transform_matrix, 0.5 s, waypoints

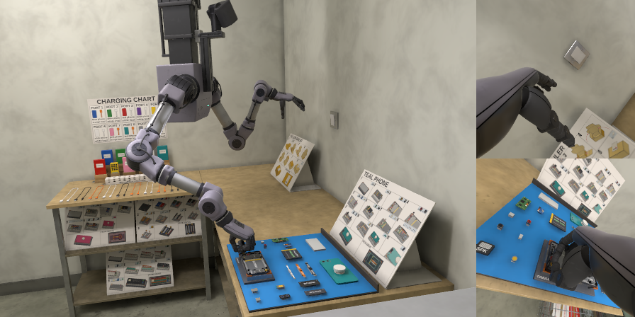R 330 -513 42, 0 0 -100, 99 14 0, 0, tips 15 39 109, 21 50 110, 5 43 72, -11 40 64, -27 38 58. L 480 345 444, 35 24 -91, -94 1 -35, 96, tips 15 12 123, 26 -105 124, 5 -106 125, -16 -106 122, -40 -102 103. Base. Camera 554 -1721 665, -18 96 -22, 98 17 -5
right matrix: -0.140 0.990 -0.001 0.330 0.990 0.140 0.002 -0.513 0.002 -0.001 -1.000 0.042; gripper: 0.000; thumb: 0.015 0.039 0.109; index: 0.021 0.050 0.110; middle: 0.005 0.043 0.072; ring: -0.011 0.040 0.064; little: -0.027 0.038 0.058
left matrix: 0.073 -0.935 0.347 0.480 -0.971 0.013 0.240 0.345 -0.229 -0.354 -0.907 0.444; gripper: 0.096; thumb: 0.015 0.012 0.123; index: 0.026 -0.105 0.124; middle: 0.005 -0.106 0.125; ring: -0.016 -0.106 0.122; little: -0.040 -0.102 0.103
base: 0.000 0.000 0.000

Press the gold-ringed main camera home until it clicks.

right matrix: -0.140 0.990 -0.001 0.328 0.990 0.140 0.001 -0.513 0.001 -0.001 -1.000 0.031; thumb: 0.015 0.040 0.108; index: 0.021 0.048 0.109; middle: 0.005 0.043 0.071; ring: -0.011 0.040 0.063; little: -0.027 0.038 0.057
left matrix: 0.073 -0.935 0.347 0.480 -0.971 0.013 0.240 0.345 -0.228 -0.354 -0.907 0.444
